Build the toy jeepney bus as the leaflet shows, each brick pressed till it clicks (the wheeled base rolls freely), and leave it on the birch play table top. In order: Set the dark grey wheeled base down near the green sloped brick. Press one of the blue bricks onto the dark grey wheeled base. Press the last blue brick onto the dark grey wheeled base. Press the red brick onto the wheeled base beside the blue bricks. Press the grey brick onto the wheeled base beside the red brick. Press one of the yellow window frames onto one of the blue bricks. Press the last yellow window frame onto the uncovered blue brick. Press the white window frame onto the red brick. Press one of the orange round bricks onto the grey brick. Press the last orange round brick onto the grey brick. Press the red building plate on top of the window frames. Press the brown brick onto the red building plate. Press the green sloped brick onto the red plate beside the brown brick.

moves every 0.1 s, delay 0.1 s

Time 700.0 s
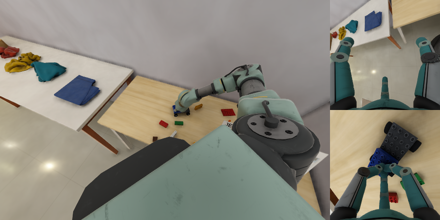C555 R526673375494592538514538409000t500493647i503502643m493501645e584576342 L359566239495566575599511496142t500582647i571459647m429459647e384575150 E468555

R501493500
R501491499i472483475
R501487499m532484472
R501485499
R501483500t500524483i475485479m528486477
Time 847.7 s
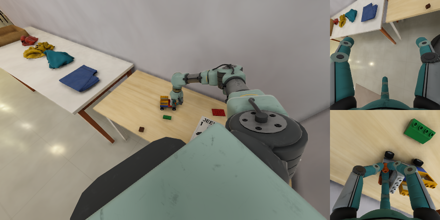C555 R520672387502600503404501529010t500488645i512507645m489507646e570580348 L358566231491566574599511501142t500582647i571459647m429459647e389576144 E465555

R501505499t501517490
R501505499
Rt501518490
R502505499t501518490i480489488
Rt501518490m522485484
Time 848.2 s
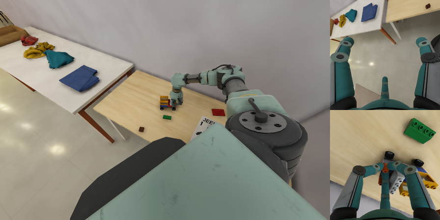C555 R520673387502600503404501529009t500488645i512507645m490507645e569581349 L358566232491566574599511501142t500582647i571459647m429459647e389576145 E465555

Rt501518490
R502503499
R502501499
R502500499
R502499499t501514493i485492492m517489489
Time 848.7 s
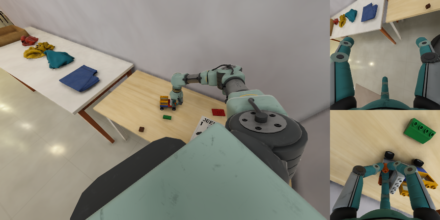C555 R520673387502600503404501529009t500488645i512507645m490507645e569580349 L358566232491566574599511501142t500582647i571459647m429459647e389576144 E465555

Rt500505498i495497498m506496497
R502499499t500499500i501500500m499500500
Rt500498500i502501500m498501500
Rt500497499i502502499m498501499
Rt500496500i503502500m497502500
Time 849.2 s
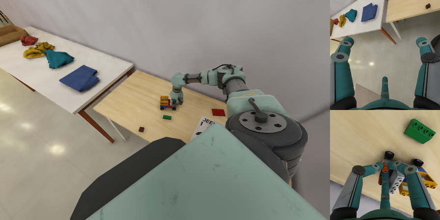C555 R520672386502600503404501529014t500486646i514508646m488508646e570580348 L358566231491566574599511501142t500582647i571459647m429459647e389576144 E465555

Rt500493500i505503500m494503500
Rt500494501i504502501m493503501
Rm492503502
Rm493503502
R501498500
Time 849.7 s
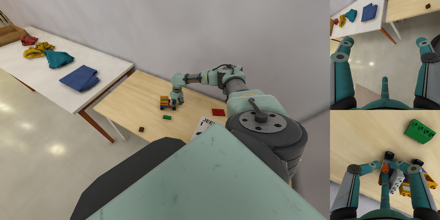C555 R520672386502600503404501529026t500479646i518511646m482511646e570580348 L359566231491566574599511501142t500582647i571459647m429459647e389576144 E465555

R501492500m498501500
R500484499m502499499
R500475499
R501470499m503499500
R501469500
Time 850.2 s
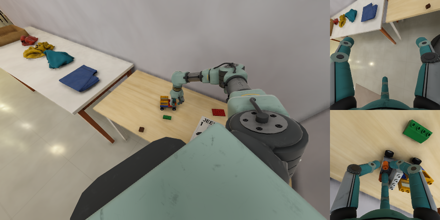C555 R520666386502600503404501529028t500478646i518511646m480512646e572577349 L359566231491566574599511501142t500582647i571459647m429459647e389576144 E465555

R501472499
R501480500
hold
hold
hold
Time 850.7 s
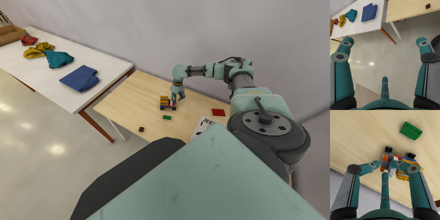C555 R520658386502600503404501529027t500478646i518511646m481511647e574573349 L359566231491566574599511501142t500582647i571459647m429459647e389576144 E465555

Rt500499500i501500500m499500500
Rt500491503i508505503m492504503
Rt500475505i525514506m476514505
Rt500456504i540523504m460523503
Rt500450498i543524498m457525498
Rt500466496i532518495m468518495
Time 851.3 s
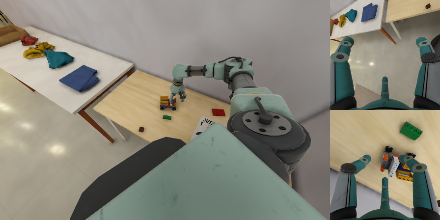C555 R520658386502600503404501529110t500436652i554531652m446532652e574573349 L359566231491566574599511501142t500582647i571459647m429459647e389576144 E465555

Rt500480495i517510495
hold
hold
Rt500499499
R500499499t500501500e500506498
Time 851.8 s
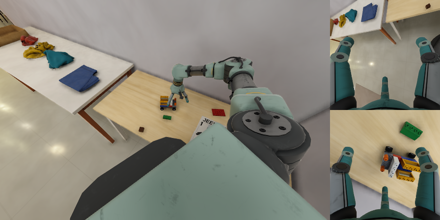C555 R520658386502600503404501529142t500417647i571541647m429541647e574573349 L359566231491566574599511501142t500582647i571459647m429459647e389576144 E465555

Re500513496
Re502519493
Re502521492
Re501521492
Re499522492
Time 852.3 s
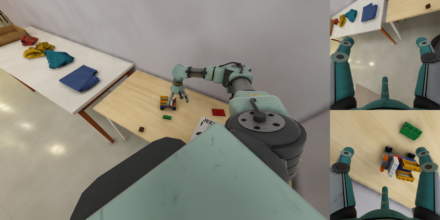C555 R520658386502600503404501529142t500418647i571541647m429541647e575580346 L359566231491566574599511501142t500582647i571459647m429459647e389576144 E465555

Re499522491
Re497523491
Re497524490
Re494525490
Re494525489
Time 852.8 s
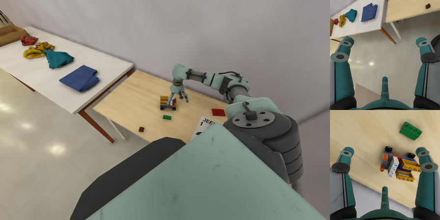C555 R520658386502600503404501529142t500418647i571541647m429541647e574590342 L359566231491566574599511501142t500582647i571459647m429459647e389576144 E465555

Re492525489
Re491525488
Re489526488
Re487526487
hold
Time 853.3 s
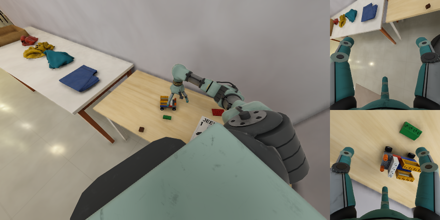C555 R520658386502600503404501529142t500418647i571541647m429541647e571601337 L359566231491566574599511501142t500582647i571459647m429459647e389576144 E465555

hold
hold
hold
R512493505t500507500i494497500m506497500e503498500
R524488510500499500500t500512500i490494500m510494500
R541489516500498501500
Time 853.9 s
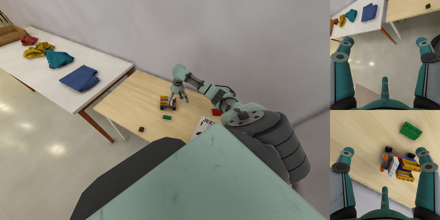C555 R522657387502600503404501529140t500422647i567539647m432539648e571602336 L359566231491566574599511501142t500582647i571459647m429459647e389576144 E465555

R552494518500496501500t500509499i492495499m508495499
R560499517500496501500t500506499i491495499m508495499
R563503513499496500500t500506500i491495500m509495500
R563506509499496500500t500506500i490494500m510495500e526493489
R563508505500496500500t500507500i491495500m509495500
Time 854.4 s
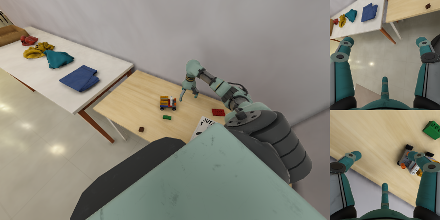C555 R545656394501600502403501524109t500435647i553531647m446531647e583597333 L358566231491566574599511501142t500582647i571459647m429459647e389576144 E465555

R563509500500496500500t500507500i496498500m504498500
R564509496500496500500t500508500i497498500m504498500
R563511491500496500500t500498500i496498500m503498500
R562512487500495500500t500507500i483490498m517490498
R560513483500495500500t500503500i499500500m501499500
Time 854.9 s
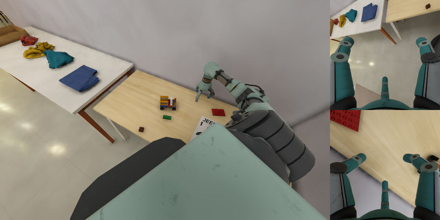C555 R573661394501600501402500518092t500443647i545526647m455526647e597593326 L358566231491566574599511501142t500582647i571459647m429459647e389576144 E465555

R559513480500496500500t500505500i503502500
R557514476499496501500e525493476
R555516472499496501500i504502500e523496475
R552518468499496500500e521499473
R548520466500496500500e520499473
